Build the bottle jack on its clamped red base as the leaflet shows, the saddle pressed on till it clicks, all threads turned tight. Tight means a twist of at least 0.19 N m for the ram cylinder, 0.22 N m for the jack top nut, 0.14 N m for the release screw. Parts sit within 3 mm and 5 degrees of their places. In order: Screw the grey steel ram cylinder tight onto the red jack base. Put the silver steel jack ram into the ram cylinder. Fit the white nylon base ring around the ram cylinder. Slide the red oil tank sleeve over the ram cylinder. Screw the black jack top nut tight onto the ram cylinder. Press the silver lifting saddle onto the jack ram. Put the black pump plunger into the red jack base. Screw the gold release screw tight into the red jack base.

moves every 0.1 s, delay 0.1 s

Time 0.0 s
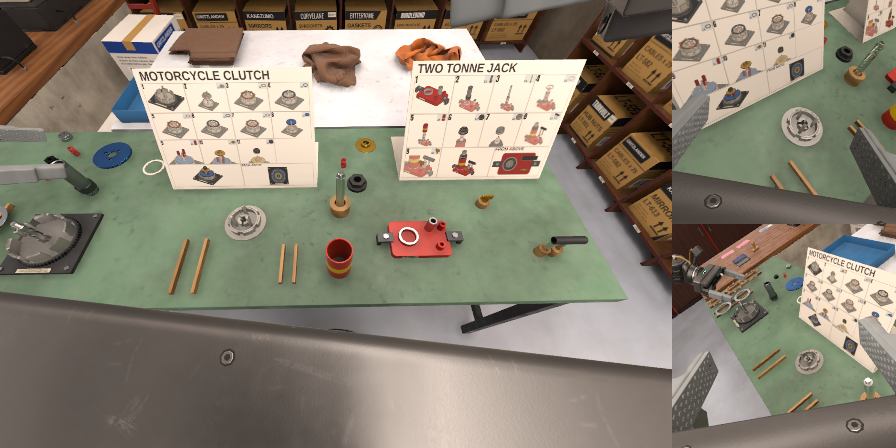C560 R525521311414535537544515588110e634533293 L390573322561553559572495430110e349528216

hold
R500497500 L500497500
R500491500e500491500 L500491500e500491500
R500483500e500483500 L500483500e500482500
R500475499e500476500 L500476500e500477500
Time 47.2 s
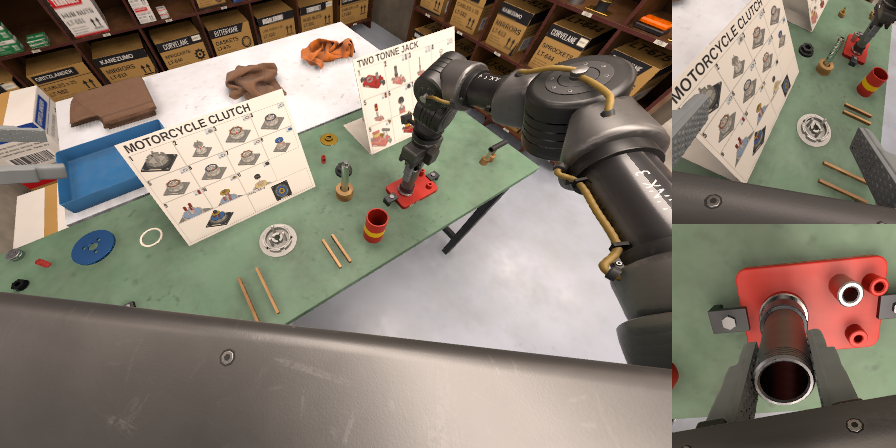C560 R556648376500600500589500545036e578557324 L390573323561553559572495430110e349528216

R500499500500561500500e501504499
R500499500500562500500e501499499
R500499500500562500500e501498499
R500499500500562500500
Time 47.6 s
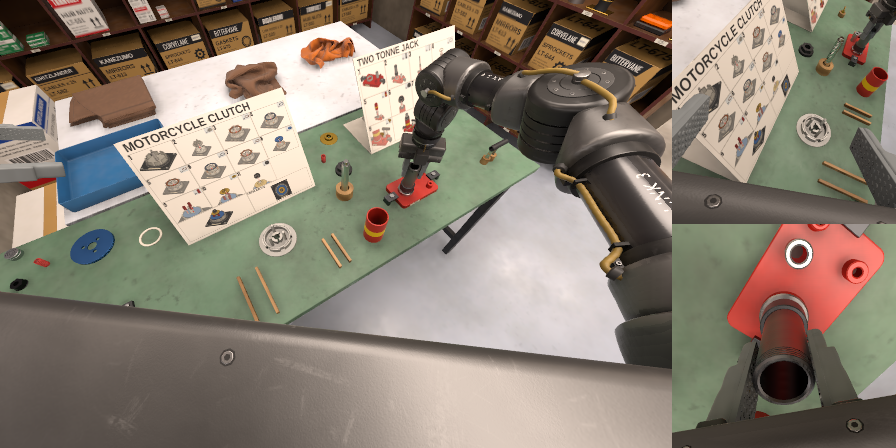C560 R556647376500600500592500461036e578557324 L390573323561553559572495430110e349528215

R500499500500562500500e501500499
R500499500500562500500e501497500 Le499496500
R500499500500562500500e500497499
R500499500500562500500e500498499
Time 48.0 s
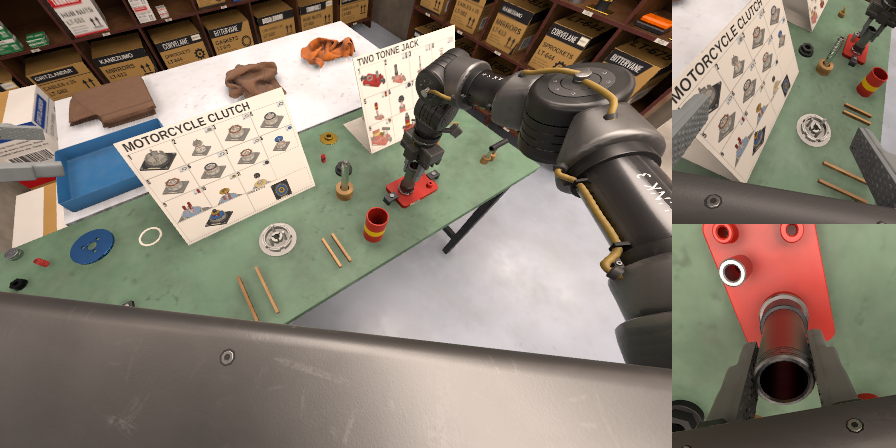C560 R556648376500600500529500404036e579558323 L390573323561553559572495430110e349528215

R500499500500562500500e500499499
R500499500500562500500
R500498500500562500500e500501500
R500498500500560500500e500497500
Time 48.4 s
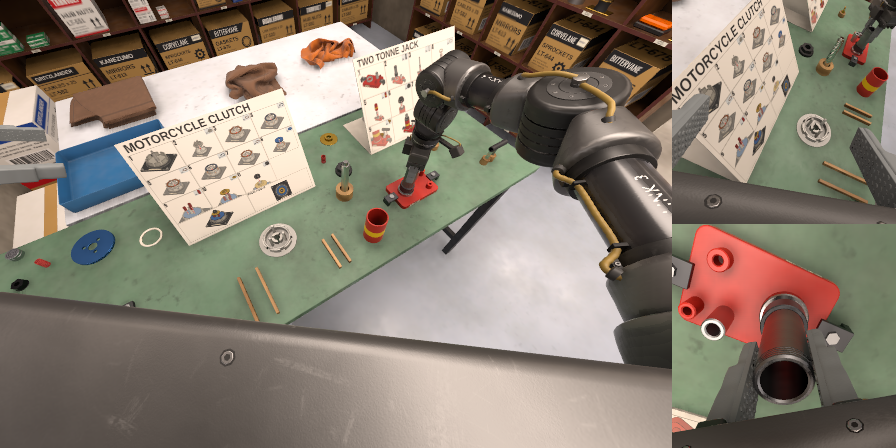C560 R556648376500600500445500417036e578559323 L390573323561553559572495430110e349528216

R500498500500550500500
R501498500500539499500e499498499
R501499500500532500500
R501499500500530500500e500499500
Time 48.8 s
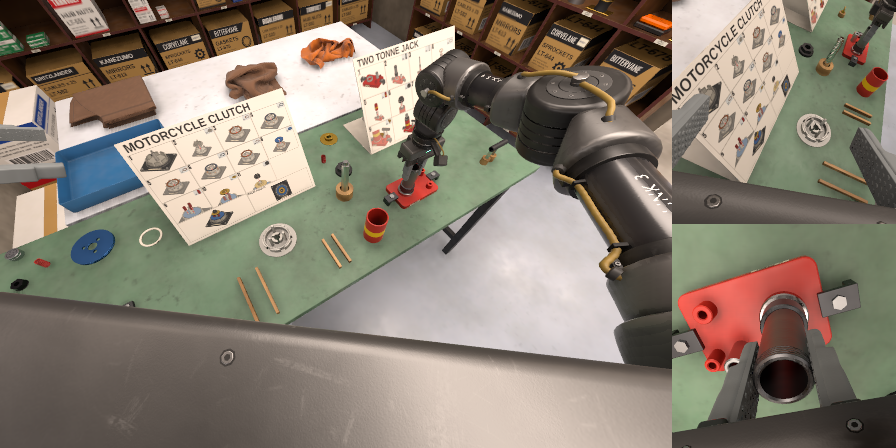C560 R556647376500600500408500461035e578558324 L390573323561553559572495430110e349528215

R500499500500530500500
R500499500500529500500e499498500
R500499499500520499500
hold
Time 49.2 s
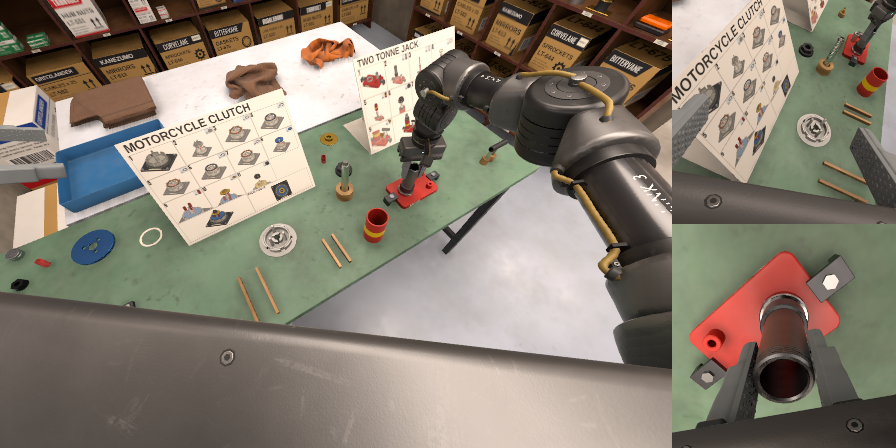C560 R556648376500600500400500496036e578558324 L390573323561553559572495430110e349528216

hold
hold
R500499500501511499500
R501499500501520499500e501498501
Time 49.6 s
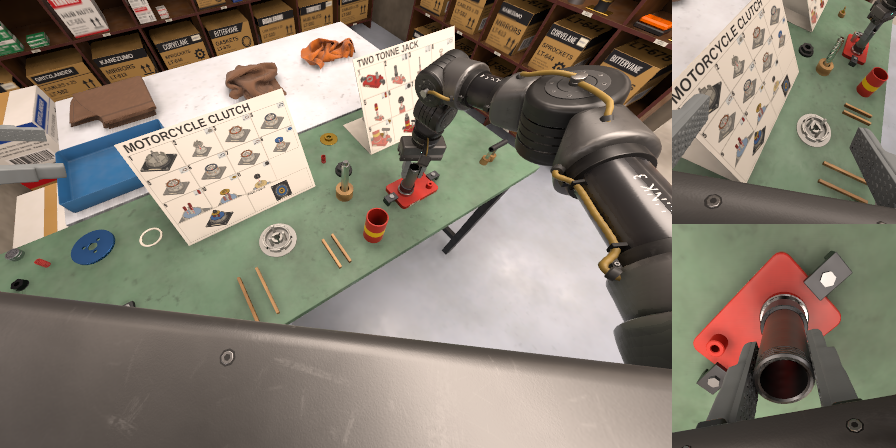C560 R556648376500600500400500503035e578558323 L390573323561553559572495430110e349528216

R501499500500516499500
hold
hold
hold
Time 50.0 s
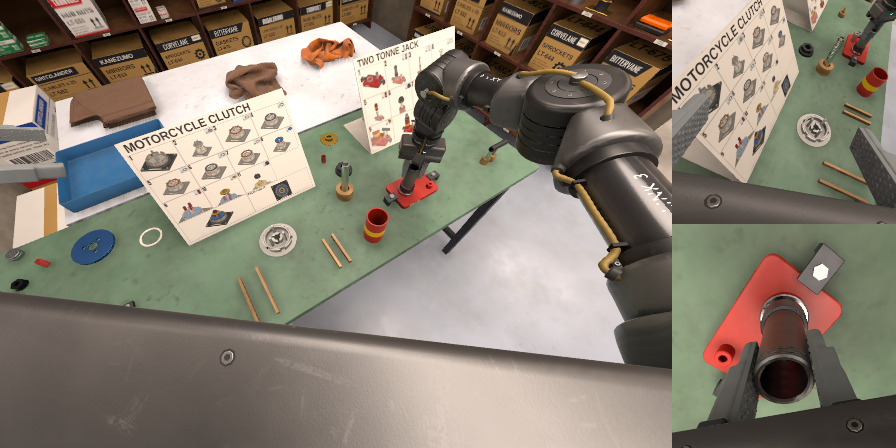C560 R556647376500600500401500515035e578558324 L390573323561553559572495430110e349528216

R501499500501502499513
hold
hold
R499500500
R499492500
